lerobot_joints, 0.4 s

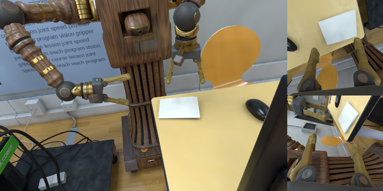R joints 111 36 23 105 48 -51 -65, 411 -92 835, -4 97 -23, 1 -23 -97, 100. L joints 133 11 33 102 -44 -47 32, 456 118 864, 0 0 -100, -31 -95 0, 100. Torso joints 296. Camera 964 -57 1207, -80 4 -60, 14 98 -13
{"right_j1.pos": 110.7, "right_j2.pos": 36.0, "right_j3.pos": 23.3, "right_j4.pos": 105.0, "right_j5.pos": 48.4, "right_j6.pos": -51.3, "right_j7.pos": -65.0, "right_grip.pos": 100, "left_j1.pos": 133.0, "left_j2.pos": 11.2, "left_j3.pos": 33.3, "left_j4.pos": 102.4, "left_j5.pos": -44.2, "left_j6.pos": -47.4, "left_j7.pos": 32.3, "left_grip.pos": 100, "t1.pos": 295.7}

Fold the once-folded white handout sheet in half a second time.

{"done": true}
